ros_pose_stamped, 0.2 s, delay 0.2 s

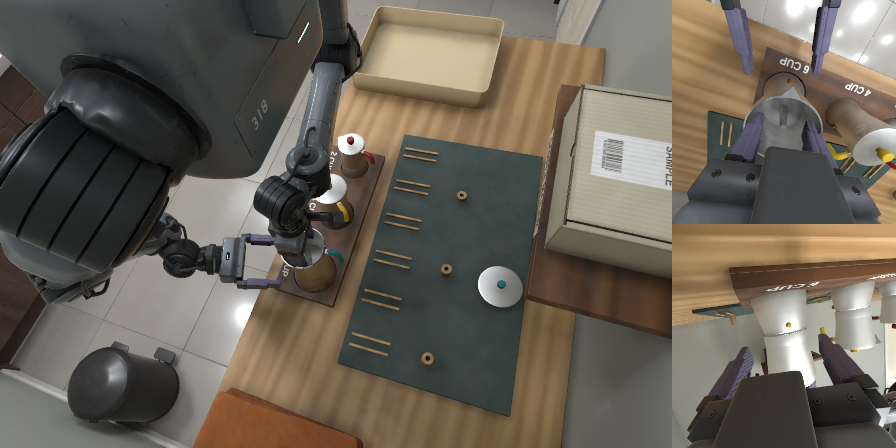R -31 -88 101, 90 34 -28, -35 94 0, 94. L 41 -60 168, -1 0 -100, -16 99 0, 56. Base. Camera 321 -326 970, -26 38 -89, 93 33 -13
right_pose: {position: {x: -0.0307, y: -0.0882, z: 0.1010}, orientation: {x: -0.142, y: 0.786, z: 0.106, w: 0.592}}
right_gripper: {position: 0.0940}
left_pose: {position: {x: 0.0407, y: -0.0602, z: 0.1683}, orientation: {x: 0.079, y: -0.997, z: -0.001, w: 0.003}}
left_gripper: {position: 0.0561}
base: {forward: 0.0000, left: 0.0000, turn_left: 0.000}

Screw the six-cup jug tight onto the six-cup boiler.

left_pose: {position: {x: 0.0407, y: -0.0601, z: 0.1683}, orientation: {x: 0.524, y: -0.851, z: 0.000, w: 0.003}}
base: {forward: 0.0000, left: 0.0001, turn_left: 0.000}
